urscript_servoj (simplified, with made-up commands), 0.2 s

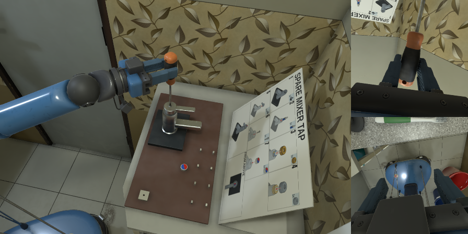R joints -20 9 105 0 -113 20, 453 -82 142, 0 0 -100, 0 -100 0, 94. L joints 23 -15 121 -32 -23 31, 497 446 308, 82 58 -6, -58 82 0, 33. Torso joints 803. Base. Camera 583 -70 786, -7 60 -80, 99 16 3
right: servoj([-0.3447, 0.1495, 1.8248, -0.0001, -1.9747, 0.3451])
right: rq_move(0)
left: servoj([0.4091, -0.2628, 2.1186, -0.5559, -0.3982, 0.5364])
left: rq_move(165)
set_torso([0.803])
set_base([0.000, 0.000, 0.0000])

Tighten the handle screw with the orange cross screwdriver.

right: servoj([-0.3453, 0.1505, 1.8239, -0.0004, -1.9751, 0.3455])
left: servoj([0.4852, -0.2732, 2.1267, -0.1279, -0.3498, 0.1182])
left: rq_move(173)
set_base([0.000, 0.000, -0.0001])
